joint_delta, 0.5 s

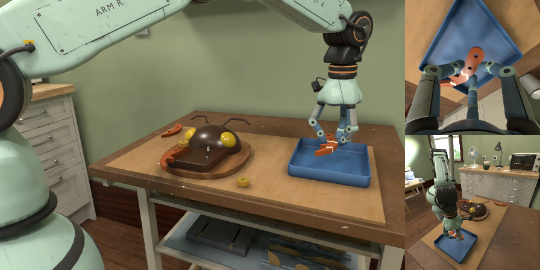R joints 33 52 54 6 66 38, 536 -361 77, 0 0 -100, 28 -96 0, 25, tips 0 -25 147, 15 10 145, -15 10 145. Torso joints 241. Base. Camera -186 -430 331, 80 50 -33, 52 -85 -5

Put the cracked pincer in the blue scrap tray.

R493536465499497507485t500512495i501492499m498493499
